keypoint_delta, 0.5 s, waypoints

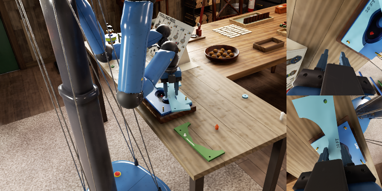R 75 717 1117, 1 100 0, -100 1 -8, 40. L 61 727 1367, 0 100 0, -68 0 -73, 39. Base. Camera 830, -4 54 84, 100 8 0

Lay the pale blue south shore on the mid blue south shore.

R417504549483502516510500484 L500500500 B500500500
